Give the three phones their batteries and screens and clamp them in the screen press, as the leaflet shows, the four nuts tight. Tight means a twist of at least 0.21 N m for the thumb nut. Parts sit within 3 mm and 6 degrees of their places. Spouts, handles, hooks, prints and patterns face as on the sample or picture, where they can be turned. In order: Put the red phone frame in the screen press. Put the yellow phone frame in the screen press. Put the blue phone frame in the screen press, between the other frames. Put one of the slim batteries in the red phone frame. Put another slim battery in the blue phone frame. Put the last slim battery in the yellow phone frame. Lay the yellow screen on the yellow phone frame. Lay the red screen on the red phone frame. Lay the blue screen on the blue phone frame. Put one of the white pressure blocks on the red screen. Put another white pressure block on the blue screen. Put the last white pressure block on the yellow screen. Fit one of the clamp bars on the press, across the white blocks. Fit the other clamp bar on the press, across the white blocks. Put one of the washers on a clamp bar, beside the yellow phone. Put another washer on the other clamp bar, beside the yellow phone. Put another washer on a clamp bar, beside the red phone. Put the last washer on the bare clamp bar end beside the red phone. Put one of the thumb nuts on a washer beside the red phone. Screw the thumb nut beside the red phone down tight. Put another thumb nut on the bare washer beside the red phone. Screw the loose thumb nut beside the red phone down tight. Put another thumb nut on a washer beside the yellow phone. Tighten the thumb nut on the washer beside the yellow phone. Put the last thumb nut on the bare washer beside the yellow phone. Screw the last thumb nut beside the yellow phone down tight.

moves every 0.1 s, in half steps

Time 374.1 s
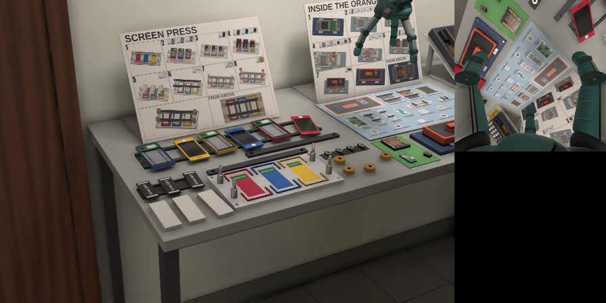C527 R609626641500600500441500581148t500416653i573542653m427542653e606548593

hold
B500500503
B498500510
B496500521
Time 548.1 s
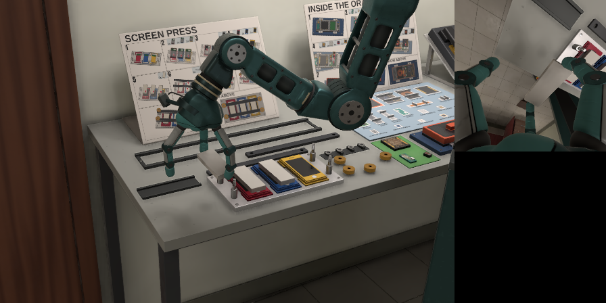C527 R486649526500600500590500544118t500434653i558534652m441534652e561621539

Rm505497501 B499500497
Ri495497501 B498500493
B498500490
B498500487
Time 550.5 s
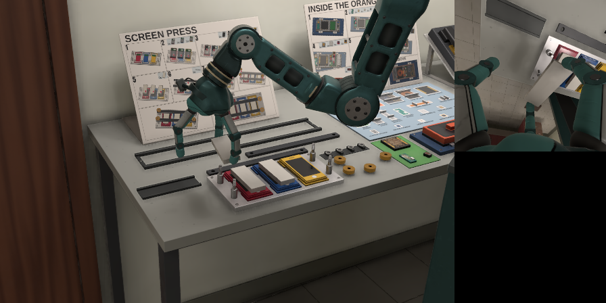C527 R492649544500600500596500526117t500434653i558534652m442534652e567621543

B497500485
B497500483
Ri491495501 B497500483
Rm508496502 B497500483
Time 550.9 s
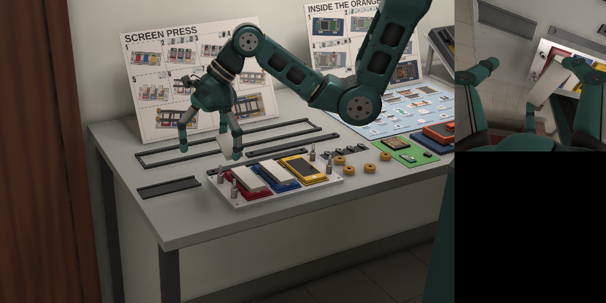C527 R493649549500600501598500522117t500434653i558533652m442534652e569621544

B497500483
B496500483
B496500484
Rm509495501 B497500485
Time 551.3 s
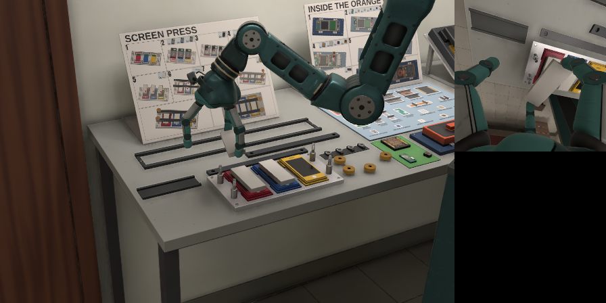C527 R496649553500600500599500517117t500434653i558533652m441534653e571621545

B498500487
B498500489
Rm509495500 B498500492
B499500495
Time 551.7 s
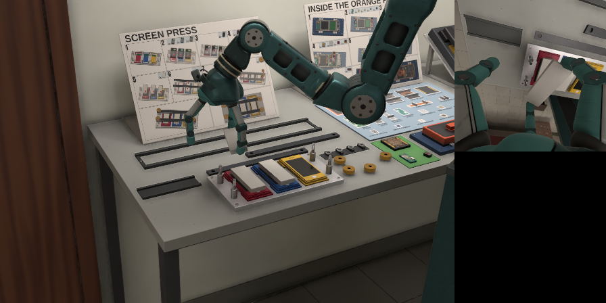C527 R497649556500600500599500514117t500434653i558533652m442534653e572621546

Rm509495500 B499500498
B499500499
Rm510494501 B499500498
B499500495
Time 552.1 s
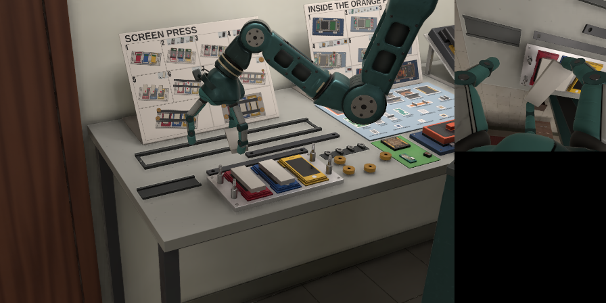C527 R497649557500600501599500513117t500434653i558533652m442534652e572621546

B499500492
B498500489
B498500487
B497500485
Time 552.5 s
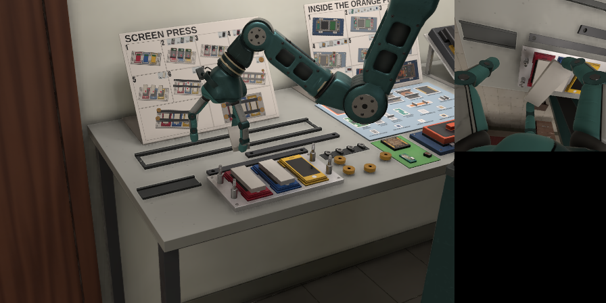C527 R499649560500600501599500510117t500434653i558533652m442534652e573621547

B497500484
B496500483
B497500482
B497500482
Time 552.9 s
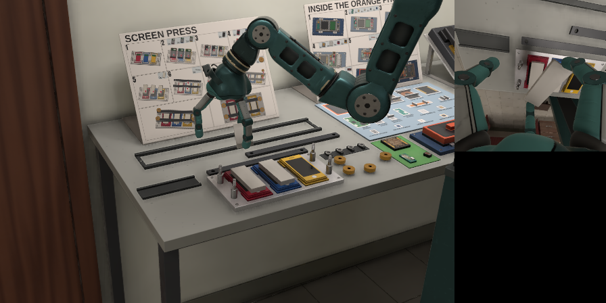C527 R502649565500600501600500505117t500434653i558533652m442534652e575621547

Rm511494501 B497500483
B496500485
B497500486
B497500487
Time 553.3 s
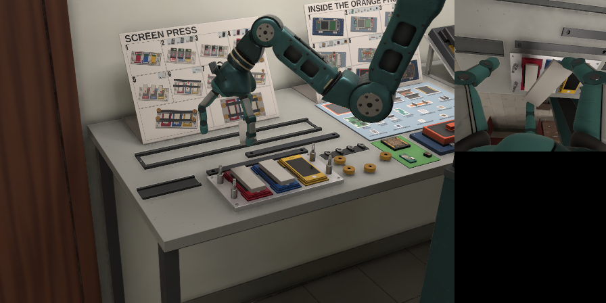C527 R504649568500600500600500501117t500434653i558533652m442533652e577621548

B498500489
B498500492
B499500495
hold
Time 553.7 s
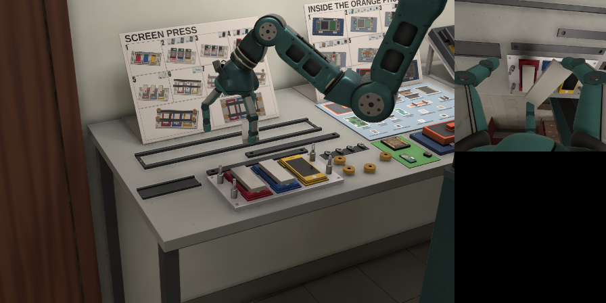C527 R506649570500600500600500498117t500434653i558533652m442533652e578621548

Ri491495501 B500500499
B500500498
B499500495
Rm511494501 B498500491
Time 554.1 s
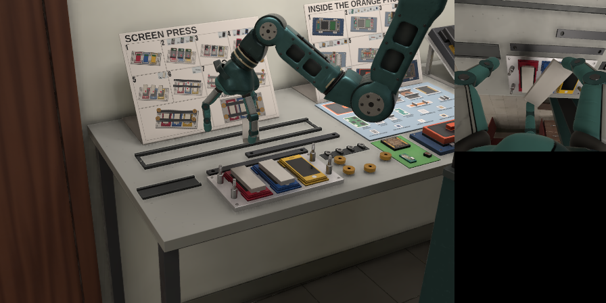C527 R506649571500600501600500498117t500434653i558533652m442533652e579621548

B498500488
B497500486
B497500485
Ri490494501 B497500484
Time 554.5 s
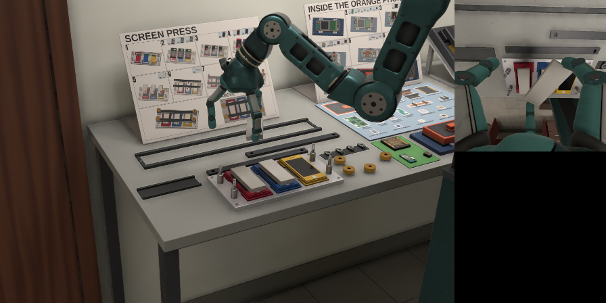C527 R509649574500600501600500493117t500434653i558534652m442533652e580621549

B497500483
Rm511493501 B496500483
B496500483
B497500483
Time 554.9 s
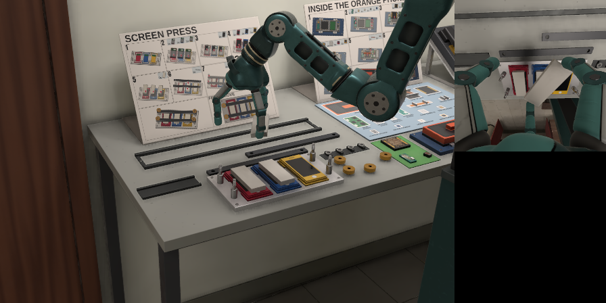C527 R512649578500600500599500489117t500434653i558534652m442533652e582621549

B497500484
B497500486
B498500488
B498500490
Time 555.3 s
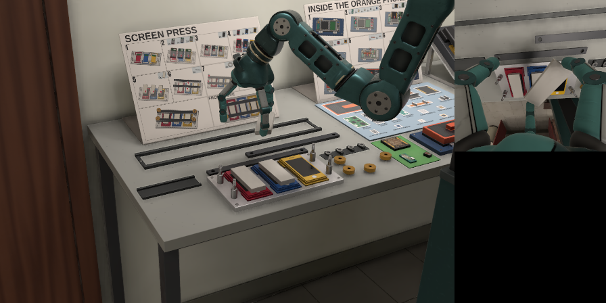C527 R515649582500600501599500484117t500434653i558534652m442533652e584621550

B499500493
B499500495
hold
B499500499
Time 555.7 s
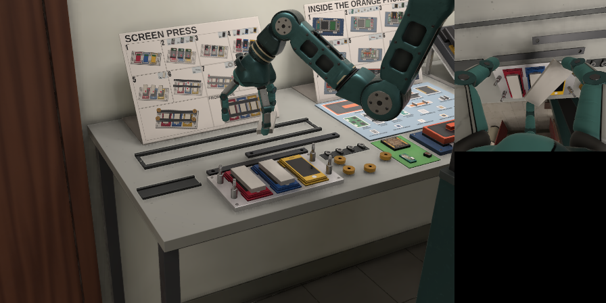C527 R516649583500600501599500483117t500434653i558534652m442533652e585621550

Ri489494500 B499500497
B499500494
B499500491
B498500489
